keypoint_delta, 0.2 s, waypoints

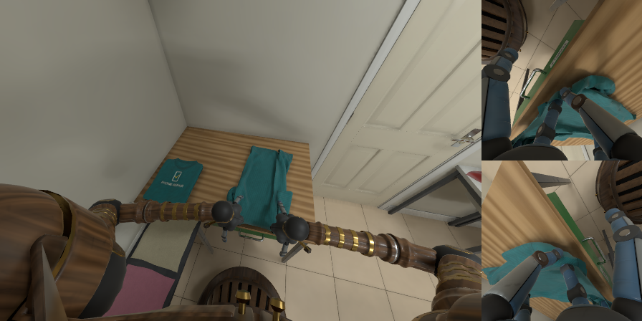R 203 846 274, 3 95 31, -100 2 5, 0, tips 0 -9 181, 115 0 177, -1 8 183, -129 0 171. L -39 847 330, 11 95 29, -92 -1 38, 0, tips 0 9 183, 115 0 177, -1 -10 184, -115 0 177. Base. Head 11 49. Camera 1696, 0 76 65, 100 0 0

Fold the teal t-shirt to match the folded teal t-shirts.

R496522485500503488500504488t500522487i500500500m501468482r500500500 L497522484496503490496503490t500476486i500500500m501532481r500500500 B500500500
